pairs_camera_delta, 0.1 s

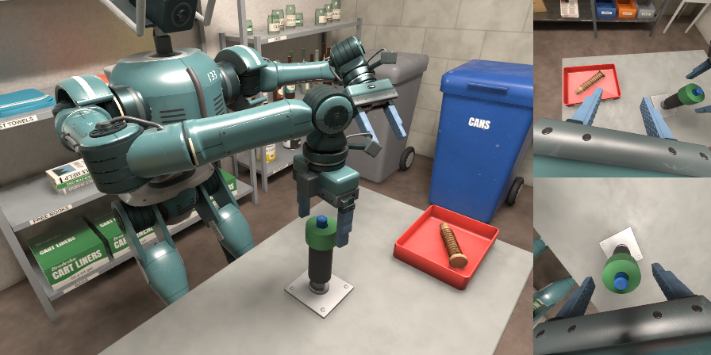R 97 81 598, 5 87 50, 53 40 -74, 90. L 247 -83 702, 33 91 -25, -91 24 -32, 60. Base. Camera 537, -4 -87 -50

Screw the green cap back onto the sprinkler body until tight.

R: position x=-7 y=-26 z=-20 rotation rx=-1.2 ry=+0.1 rz=-1.0 | L: position x=+0 y=+0 z=+0
